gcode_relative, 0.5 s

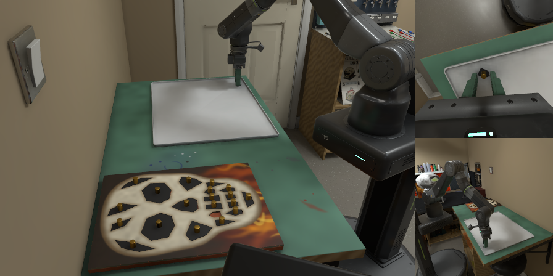R 128 -612 25, 0 0 -100, 49 87 0, 27. Base. Camera 911 547 571, -41 -75 -51, -88 48 0

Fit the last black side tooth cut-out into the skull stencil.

G91 G1 X-0.2 Y0.1 Z-2.1 A0.0 B0.0 C0.0 S0.0
